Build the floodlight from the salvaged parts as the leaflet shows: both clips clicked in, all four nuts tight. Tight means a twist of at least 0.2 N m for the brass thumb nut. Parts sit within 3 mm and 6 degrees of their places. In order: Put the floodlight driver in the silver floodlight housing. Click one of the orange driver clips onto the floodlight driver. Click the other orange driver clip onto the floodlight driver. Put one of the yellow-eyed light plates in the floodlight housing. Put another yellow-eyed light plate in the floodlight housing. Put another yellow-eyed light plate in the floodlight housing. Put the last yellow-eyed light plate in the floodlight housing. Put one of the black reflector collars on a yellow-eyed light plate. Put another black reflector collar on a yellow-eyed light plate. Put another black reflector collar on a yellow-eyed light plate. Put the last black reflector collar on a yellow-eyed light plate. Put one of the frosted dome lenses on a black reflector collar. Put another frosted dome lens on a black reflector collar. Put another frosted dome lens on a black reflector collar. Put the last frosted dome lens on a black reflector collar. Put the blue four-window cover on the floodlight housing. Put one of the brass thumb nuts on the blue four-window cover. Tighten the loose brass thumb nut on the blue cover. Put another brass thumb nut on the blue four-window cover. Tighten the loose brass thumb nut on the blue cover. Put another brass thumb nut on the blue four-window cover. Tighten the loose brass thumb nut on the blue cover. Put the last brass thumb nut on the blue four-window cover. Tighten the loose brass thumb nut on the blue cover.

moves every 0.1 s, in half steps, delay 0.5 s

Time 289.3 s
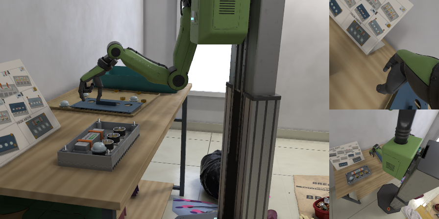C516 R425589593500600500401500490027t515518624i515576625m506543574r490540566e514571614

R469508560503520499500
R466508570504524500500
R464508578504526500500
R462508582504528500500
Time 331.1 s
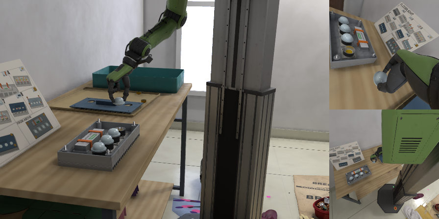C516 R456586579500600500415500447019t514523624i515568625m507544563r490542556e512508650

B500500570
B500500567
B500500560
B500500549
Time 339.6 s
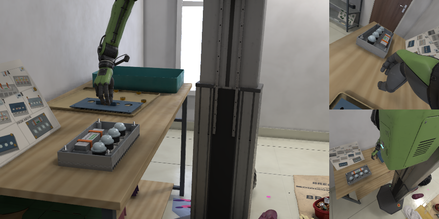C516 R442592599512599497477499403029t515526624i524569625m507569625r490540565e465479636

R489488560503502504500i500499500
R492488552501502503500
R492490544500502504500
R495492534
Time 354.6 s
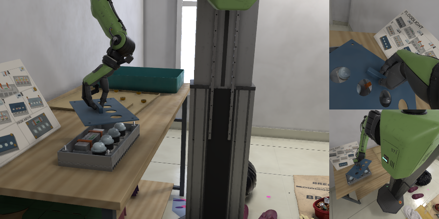C516 R444578530503600502408503462008t515533624i525556625m507557626r490538558e439481589

R514504503499514502500
R520506497499524502500
R522508489501532503500
R518506476501538503500
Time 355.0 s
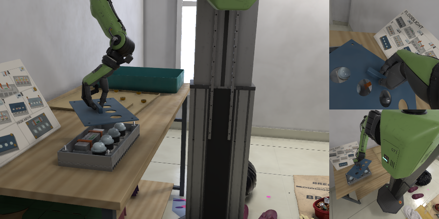C516 R444578531503600502408503462008t515533624i525557625m507557625r490538558e438481589

R512500466499540502500
R507496463499536502500
R502494464499532502500
R500492470499528502500
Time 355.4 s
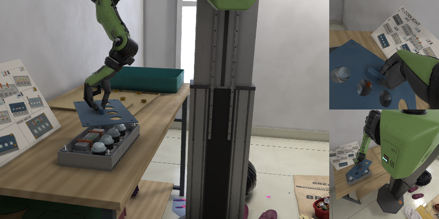C516 R446580530502600501403502474008t515533624i525556625m507557626r490538558e449496597

R500490475499522502500
R499492481500518500500
R501492487500514500500
R502494492
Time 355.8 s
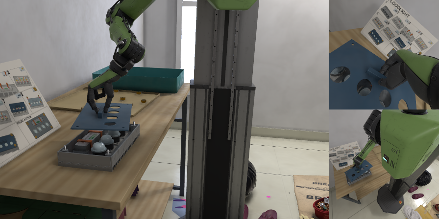C516 R448581523500600500400500502008t515533624i525556625m507557625r490538558e460514592

hold
hold
hold
hold
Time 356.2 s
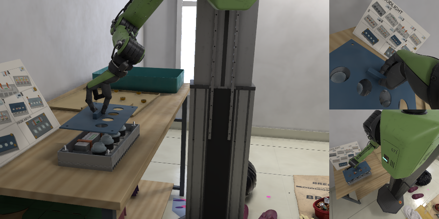C516 R448579518499600500402499518008t515533624i525556625m507557625r490538558e463520586

R501496498
R502496497
hold
hold
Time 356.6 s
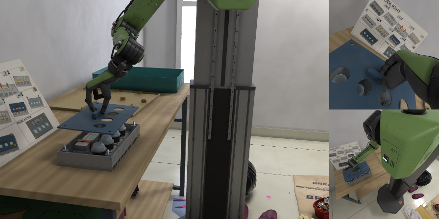C516 R448579518499600500402499520008t515533624i525556625m507557625r490538558e463520586

hold
R503502499
R503514499e500518500
R503530499e500532500
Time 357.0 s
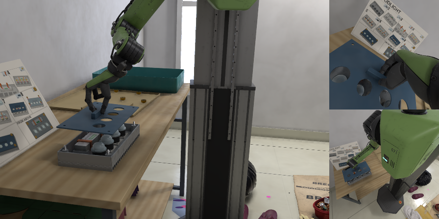C516 R447579517499600500402499520008t515533624i525556625m507557625r490538558e463520585

R503540499e500540500
R503536499e500540500
R503522499e497532501
Re498516499
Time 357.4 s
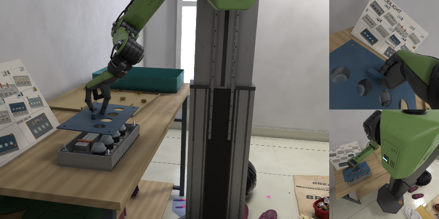C516 R447581517499600500402499520008t515533624i525556625m507557625r490538558e463522585

hold
hold
hold
R502504501498504499500
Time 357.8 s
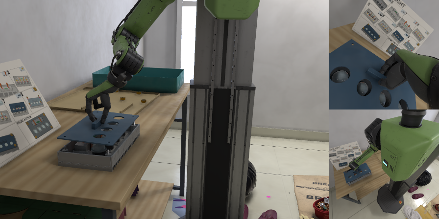C516 R447588517499600500402499520008t515533624i525556625m507557625r490538558e463529585

R502508501
R503506499
R503504499500502500500
hold
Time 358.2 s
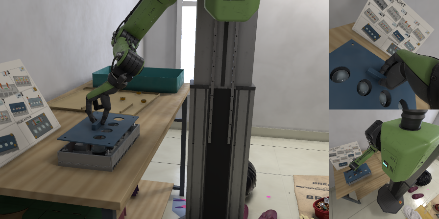C516 R447588517499600500402499520008t515533624i525556625m507557625r490538558e463530585

R503500499500500500500
hold
hold
R504504500
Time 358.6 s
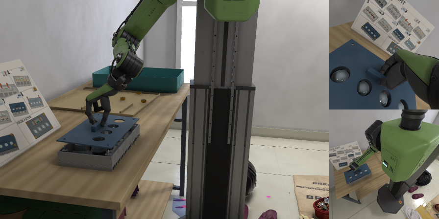C516 R447590518499600500402499522008t515533624i525556625m507557625r490538558e464530585

R504510500499498497500
R503512499
R503510499
R503506499
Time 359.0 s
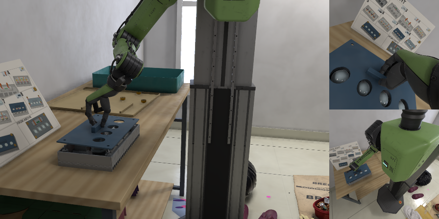C516 R447590517500600500402500522008t515533624i525556625m507557625r490538558e464530585

R503502499500500500500
hold
R504498500500500500500
hold
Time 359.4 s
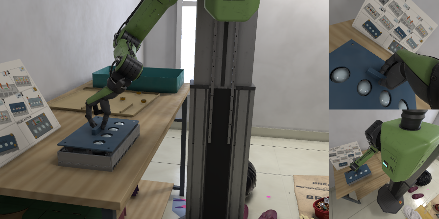C516 R447593517501600499402501521008t515533624i525556625m507557625r490538558e465531585

hold
R503504499
R503512499499500497500
R503512499
R500508500
R500504500
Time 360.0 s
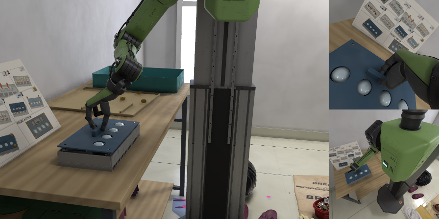C516 R447594518501600499402501521008t515533624i525556625m507557625r490538558e465531585

R503502499
hold
hold
R503506499t501513496i498493498m499494497
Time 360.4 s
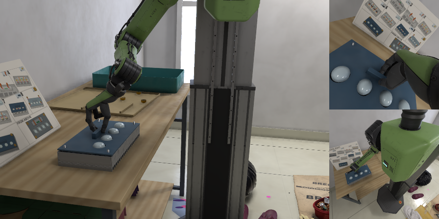C516 R447596518503600499402503521008t515533624i525556625m507557625r490538558e466532585

Rt501500500i500500501m500499500
Rt500498500i500501500m500501500
Rt500497500i500502499m500502500
Rt500496500i500504499m500503499
Rt500493500i500509500m500509500r500500502
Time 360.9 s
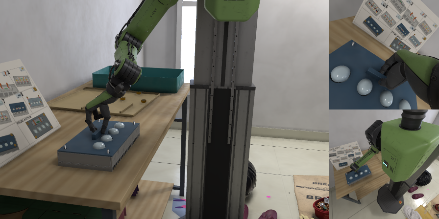C516 R447596517503600499402503521008t515534624i525557625m507557625r490538558e466532585

Rt500495500i500510500m500510500r500501505
Rt500498500i499509500m500505500
Ri499506500r500501504
Rm499500500r500501503
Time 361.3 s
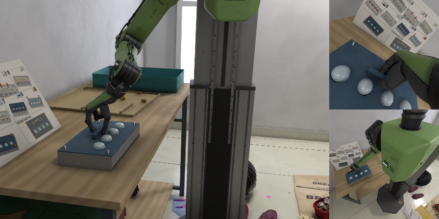C516 R447597517503600499402503521013t515531624i525559626m507560626r490538558e466532585

R500496500m499500500
R502488501501500503500i499500500r500501502
R502472501500500504500i500497500
R503456499501500507500
